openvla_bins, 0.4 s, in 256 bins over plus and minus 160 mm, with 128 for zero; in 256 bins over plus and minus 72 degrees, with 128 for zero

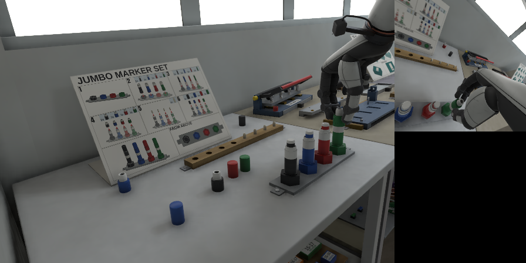R 354 -45 664, 11 94 31, -12 -30 95, 29, tips 21 42 176, 33 91 178, 9 92 177, -14 57 94, -30 55 85. Base. Camera 1167, -10 -94 -32

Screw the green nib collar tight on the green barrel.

128 128 128 124 96 117 55 128 128 128 128 128 128 128 128 128 128 128 128 128 128 128 128 128 128
